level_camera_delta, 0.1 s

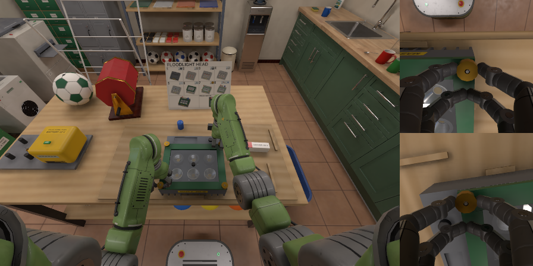R 87 662 457, 0 100 0, -13 0 -99, 21, tips 19 -19 146, 18 19 147, -18 6 142, -18 -6 142. L -163 661 265, 0 100 -1, -100 0 4, 21, tips 19 19 146, 18 -18 146, -18 -4 142, -18 7 142. Base. Head 0 52. Camera 782, 0 78 62, 100 0 0

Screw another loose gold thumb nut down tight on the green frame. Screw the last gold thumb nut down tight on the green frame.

R503500510500562500485t500515494i500480492m500495498r500505498 L509500500501562500485t499484494i501522491m500508496r500491496 B500500500
